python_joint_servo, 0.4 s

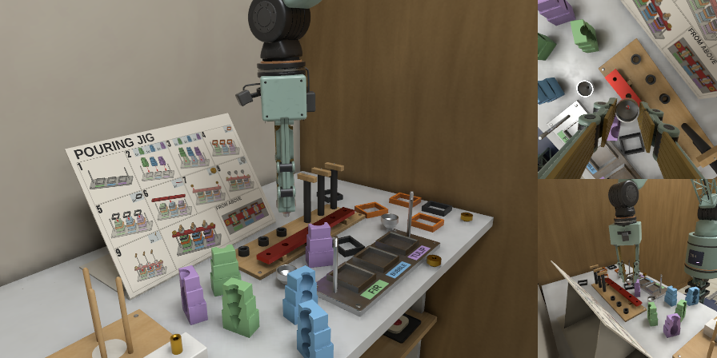R joints -6 46 92 1 43 -39, 863 98 142, -2 1 -100, 71 -71 -3, 38. Torso joints 156. Camera 323 697 456, 66 -68 -32, -72 -69 -3
arm.servo_j([-0.111, 0.807, 1.608, 0.022, 0.750, -0.688])
arm.gripper.move(0.038)
torso.move(0.156)

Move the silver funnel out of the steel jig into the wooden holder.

arm.servo_j([-0.107, 0.924, 1.466, 0.012, 0.741, -0.685])
arm.gripper.move(0.033)
